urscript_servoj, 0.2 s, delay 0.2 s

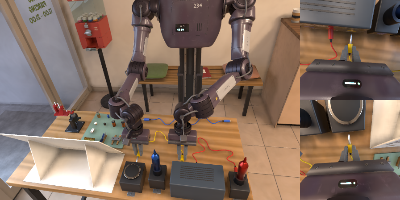R joints 30 6 0 64 -69 -85 67, 576 -201 56, 9 -1 -100, 0 -100 1, 13. L joints 39 2 -43 61 -52 -69 91, 573 -11 49, 27 0 -96, 0 -100 0, 13. Torso joints 861. Base. Camera 1110 28 772, -77 -21 -61, -19 98 -11
servoj([0.5236, 0.0976, -0.0022, 1.1096, -1.2032, -1.4825, 1.1638]) # right
rq_move(226) # right
servoj([0.6771, 0.0278, -0.7590, 1.0583, -0.9122, -1.1972, 1.5922]) # left
rq_move(226) # left
set_torso([0.861])
set_base([0.000, 0.000, 0.0000])

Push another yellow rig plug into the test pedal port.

servoj([0.5476, 0.1168, -0.0430, 1.0705, -1.1588, -1.4436, 1.1441]) # right
rq_move(255) # right
servoj([0.6987, 0.0178, -0.7588, 1.0232, -0.9006, -1.1844, 1.5753]) # left
rq_move(255) # left
set_base([0.000, 0.000, 0.0001])
